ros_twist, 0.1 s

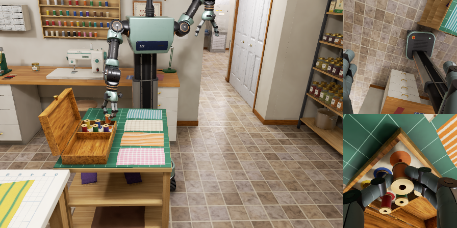R 579 -364 956, 13 -18 -97, 82 58 0, 19, tips 0 -17 145, 12 15 146, -12 22 146. L 314 327 1371, 0 0 -100, 0 -100 0, 126, tips 0 75 145, 12 -74 147, -12 -74 147. Base. Camera 2010 -467 1582, -87 29 -40, 30 95 3

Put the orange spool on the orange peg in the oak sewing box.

right_twist: {linear: {x: 0.000, y: 0.000, z: -0.020}, angular: {x: 0.00, y: 0.00, z: 0.00}}
right_gripper: {position: 0.004}
right_thumb: {thumb_x: 0.000, thumb_y: 0.000, thumb_z: 0.000}
right_index: {index_x: 0.000, index_y: 0.000, index_z: 0.000}
right_middle: {middle_x: 0.000, middle_y: 0.000, middle_z: 0.000}
left_twist: {linear: {x: 0.000, y: 0.000, z: 0.000}, angular: {x: 0.00, y: 0.00, z: 0.00}}
left_gripper: {position: 0.126}
left_thumb: {thumb_x: 0.000, thumb_y: 0.000, thumb_z: 0.000}
left_index: {index_x: 0.000, index_y: 0.000, index_z: 0.000}
left_middle: {middle_x: 0.000, middle_y: 0.000, middle_z: 0.000}
cmd_vel: {linear: {x: 0.000, y: 0.000}, angular: {z: 0.00}}
